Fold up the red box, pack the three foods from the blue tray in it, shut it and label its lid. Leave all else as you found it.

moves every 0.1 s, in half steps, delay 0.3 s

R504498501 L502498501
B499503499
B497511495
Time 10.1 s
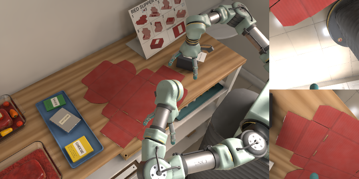C551 R559721464500600500437500423142t500418647i571541647m429541647e616676503 L527732387500600500563500578142t500582647i571459647m429459647e512695322

B494523490
R500496492 L500498492 B491535484
B489545480
B487553476
B486559474
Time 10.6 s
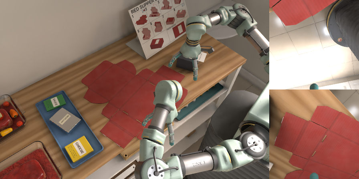C551 R559721462500600499435499424142t500418647i571541647m429541647e616676500 L525732385500600499564501576142t500582647i571459647m429459647e510695320

L502498501 B485563472
B484564471
B484564471
B485562472
B486557475
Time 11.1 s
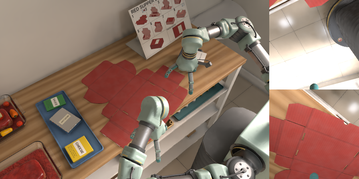C551 R553721443500600500429500429142t500418647i571541647m429541647e613676476 L513732369500600500570500571142t500582647i571459647m429459647e492695306

B488549478
B490540482
B493530486
B495519491
hold
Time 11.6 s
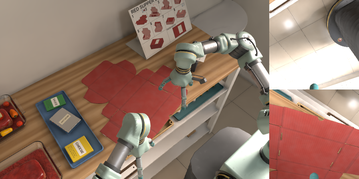C551 R544721421501600500423500437142t500418647i571541647m429541647e608676450 L497732351501600500577499564142t500582647i571459647m429459647e471695293

hold
hold
hold
hold
hold
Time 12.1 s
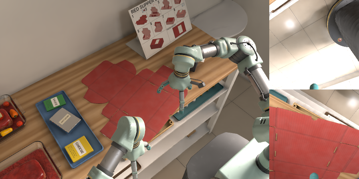C551 R542721418500600500421500438142t500418647i571541647m429541647e607676443 L494732349500600500579500562142t500582647i571459647m429459647e464695290

hold
hold
hold
Rt500501501
Rt500521507i493497504m507496504
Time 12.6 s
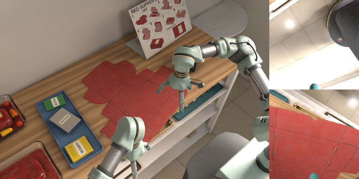C551 R542721417500600500421500438142t500418647i571541647m429541647e606676443 L493732348500600500579500562142t500582647i571459647m429459647e465695289

Rt500554510i473487509m526485509
Rt500581500i452476509m546473509
Rt500593474i453477505m545473505
Rt500562474i469485501m529482501
Ri486493499m513492499
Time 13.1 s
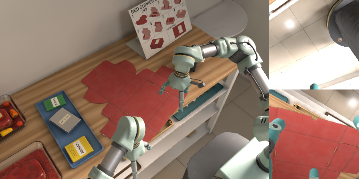C551 R542721417500600500421500438119t500442655i563537651m437536651e606676443 L494732349500600500579500562142t500582647i571459647m429459647e465695289

Rm505497499
Rt500497502i495496496m505497496
Rt500487509i494494483m507496483
Rt500474514i498495465m507497465
Rt500476511i504499459m498502459
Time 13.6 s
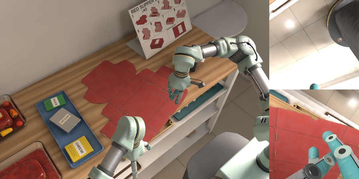C551 R542721417500600500421500438034t500532632i517514656m481510656e606676443 L494732349500600500579500562142t500582647i571459647m429459647e465695289

Rt500478509i504501471m494504473
Rt500484507i501503486m498505485
Rt500494502i503502495m496503497
Ri503502497m498502497
R502498506m499501497 L501498504500492500500t500495500i495503500m504503500
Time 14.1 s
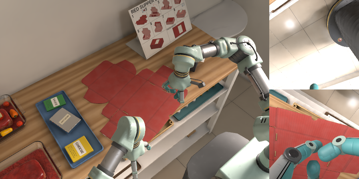C551 R542721417500600500421500438006t500503646i513507612m486507613e606676443 L494732349500600500579500562142t500582647i571459647m429459647e465695289

R499498532503498503500 L492498521500464500500t500488500i489506500m511506500
R494498562506498507500m500500499 L481498541500432500500t500488500i490506500m510506500
R492498584509498508500 L473496556500410500500t500491500i491505500m509505500
R491498595509498508500 L471496563501400502500t500494500i490506500m510505500
R491498595511496507500 L469498564501398502500t500495500i490506500m510505500
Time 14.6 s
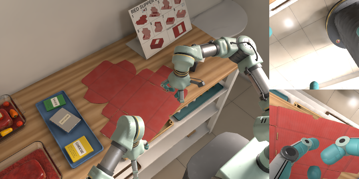C551 R542721420500600501422500438009t500500647i516510609m483510609e606676443 L493732350501600500572500569130t500573647i563464647m437464647e464695290

R491498595511496509500 L469498564501398502500t500495500i491505500m509505500
R490500593511496509500 L468498562500398500500t500493500i490506500m509506500
R490504593509496510500 L470496561500396500500t500492500i490506500m510506500
R490510593509496508500 L468498562500396500500t500492500i490506500m510506500e505496551
R490514593509496508500 L469498564502396499500t500492500i496502500m504502500e507492550
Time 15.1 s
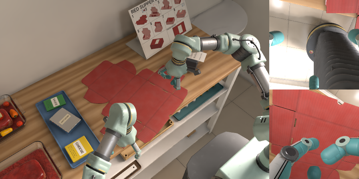C551 R539721439494600507423500436009t500500647i517510609m484510609e611676444 L486732363500600500510500600101t500563647i549472647m451471647e464696300

R490520593511498507500 L469500564504398499500t500492500i496502500m504502500e506502548
R492524590511498509500 L469504564507398494500t500492500m503502500e506514546
R490530586511498509500 L466508562509398489500t500501499i497502499e504526541
R490534586509496510500 L466514562514400485500t500493499i488507497m513508497
R492538584509496508500 L466518562520400482500t500495500i500501500m501500500
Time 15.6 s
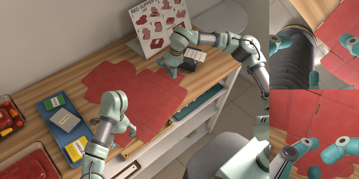C551 R536724459488599513425500434009t500500647i517510609m484510609e612678446 L479732377501600501440500580077t500550647i539478647m461477647e465696310

R491544582509496508500 L466522562523402479500t500491499i493504499m508504498
R493548579509498508500 L466524562526404475500t500499500i505497501m494497501
R492550578509498508500 L466526560528404475500
R492550578509498508500 L466528560530404474500m494497501
R491550576509498508500 L468528560530404474500
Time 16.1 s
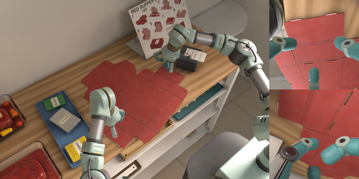C551 R534732477482597518426499432009t500500647i517510609m484510609e612685448 L472736390509598516402505522060t500541646i532482646m469482646e465705316

R491552576509498508500 L468528560530404474500
R491552576508498506500 L468528562530404474500e515570514
R491552576508496506500 L471528563530404474500e515558514
R494548571508496506500 L472524559528412475500e511540509
R497534547 L483516541522438483500e508528506
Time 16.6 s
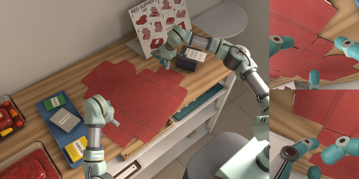C551 R531743493477595523427499431009t500500647i517510609m484510609e609694449 L465742404507591541413525459069t500543646i537479646m463479647e467721318

R501516525
R502502506 L501500504505488496500
L501496498
hold
hold
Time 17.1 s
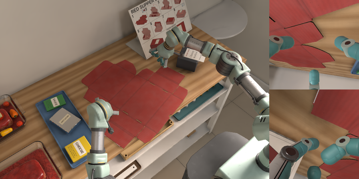C551 R530751505474593526429500430009t500500647i517510609m484510609e602701447 L460746414495583555444544429069t500543646i537479646m463479647e469730319

R503510497 L501508498
R503526495 L502526493
R505538494 L503540491
R505540494 L504540493
R507534494 L507536494498498501500
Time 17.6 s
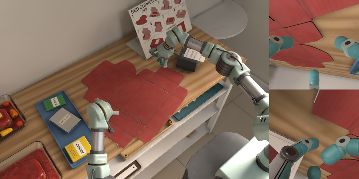C551 R529752505474593526429500430009t500500647i517510609m484510609e602701447 L460747414495583555445544429069t500543646i537479646m463479647e469730319

R508528493 L507528494
R514520490 L512520490
R521510485 L517510487
R530506476500502500500 L523506485500504500500
R542506465500506500500t500498501 L521504485499508498500t500502501
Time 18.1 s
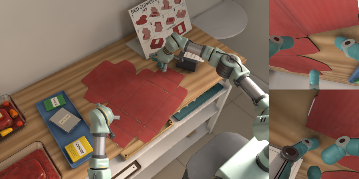C551 R530759504474593526429500430010t500501647i517510609m484510609e603706448 L460755412495584555446543428069t500543646i537479646m463479647e470735317

R550504458500510500500t500496502 L519502488499510498500t500503501
R555504452500512500500 L519502488499512498500t500504501
R556504450498512501500t500495502 L519502488499512498500t500505501
R556504450498512499500t500495502 L519502488499514498500t500506501
R556506450498514499500t500495503 L517502489499514498500
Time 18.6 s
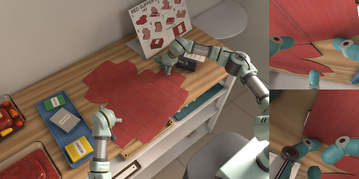C551 R536759499474592528426500432011t500503645i517510609m484510609e614706452 L463755410496583555443543430067t500540646i537479646m463479647e469736314

R557504452498514499500 L517504489499514498500t500506501
R557506452498514499500t500495503 L517504489499512498500t500506501
R557506452498514499500 L519504488499512498500
R557506452499514498500 L519504488499512498500t500506501
R557506452499514498500 L519504488499512496500t500506501
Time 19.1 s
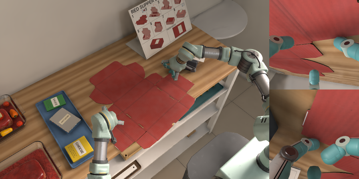C551 R547759489476592530421500439010t500501646i517510609m484510609e628705455 L466755408501583555436543436068t500541646i537479646m463479647e469736312

R557506452499512498500t500494503 L517504489499512496500t500506501
R557506452498512499500 L519506488499514496500t500506501
R546506459498510499500 L516506491t500506501
hold
Rt500493504
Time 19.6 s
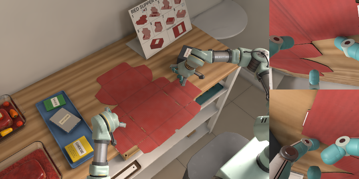C551 R557759480479592533415500447010t500501646i517510609m484510609e639705455 L469755406506583555431543442069t500543647i537479646m463479647e469736310

R507506496
hold
hold
R500486506t500493504 L506476507499502496500
R490468516496502499500 L514450512497504497500
R470456532487508504500t500493504 L557446504491510497500
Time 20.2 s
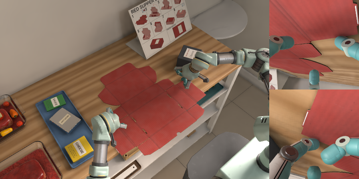C551 R561759476480592533414499450010t500501646i517510609m484510609e644705455 L470755405508584554429543445069t500543647i537479646m463479647e469736309

R451452540478516511500t500501499 L607460489482518497500t500497499
R437462548467524516500t500505497 L650482472478524496500t500495499
R428470551460528520500t500505497 L665492465475526495500
R422478555457530523500 L669496464475526495500
R420482553457530523500 L669498464474528495500
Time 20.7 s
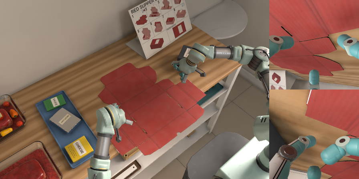C551 R556753481479594526411493455012t500496649i517510609m484510609e640703455 L481748405513587548426541447071t500546647i537479646m463479647e468731314

R422486555459532525500 L667496465474528495500
R428492553464532527500 L666498463474528495500
R439506548473532529500 L664500463475526495500
R450518542484530530500 L657506466475524495500
R459528537492528530500 L620524475482520495500e548524577
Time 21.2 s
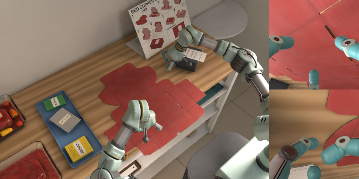C551 R540749492467594503407468480010t500499647i517510609m484510609e621704453 L516748397523593529417534455070t500543647i537479646m463479647e470727326

R465532536498528530500 L576542483e535542542
R466536533500528529500 L534556490495506497500
R464534527502526529500 L513554494
R463524509501512525500 L503538495
R461512489502498520500
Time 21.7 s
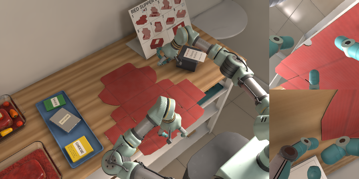C551 R530753500450587501413450501010t500499647i517510609m484510609e609709450 L541751392528595513412530462070t500543647i537479646m463479647e479730343

R460502472501488518500
R461500468503484516500 L499496498
R473498473 L498474501
R487498483 L493452506
L479440521497494505500
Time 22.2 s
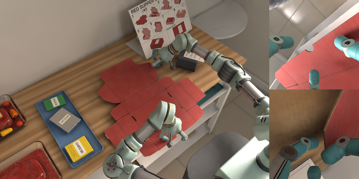C551 R520758502436577504424436506010t500499647i517510609m484510609e609717449 L542759391528595512412531463069t500543646i537479646m463479647e480735342

Rt500501500 L460444539493488512500
L434464564487480520500
L412488583483474528500
Rt500501499 L398504593482470530500
L397514594483470532500
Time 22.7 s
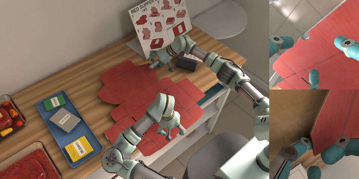C551 R517758500433574502426433503009t500500647i517510609m484510609e608719449 L538750395524596510413527459069t500543647i537479646m463479647e479728345

L416528575485476527500
L440544551490482522500
L468556526e513508517
L486558508
L496542501
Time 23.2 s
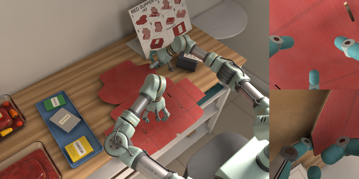C551 R517758500433574502426433503009t500500646i517510609m484510609e608719449 L518753413504600500419503441069t500543647i537479646m463479647e482712353

hold
L499524496i500499501
hold
Lm498499501
Li500499502
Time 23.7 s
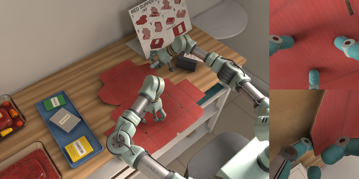C551 R518758499433574503426433503009t500500646i517510609m484510609e608719449 L515759416500600500421500439069t500543646i537479645m464479646e483713354

hold
Lm498499502
R498496494 Lm497499502
Lt500501501i500498502
hold
Li500498502
Lm496498502
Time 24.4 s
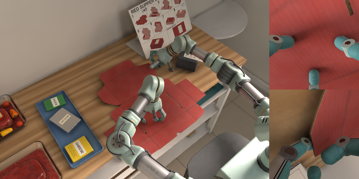C551 R517758499433574502426433503009t500500647i517510609m484510609e607719449 L515759416500600500421500439069t500543646i537479646m464479646e483713354

hold
Rt500501500
R502474493500492506500 Li501497502
R502434487498476515500
R510396478498466521500 Lm495498501
R519378467497460524500
R532378455497462524500
R546384444495462525500
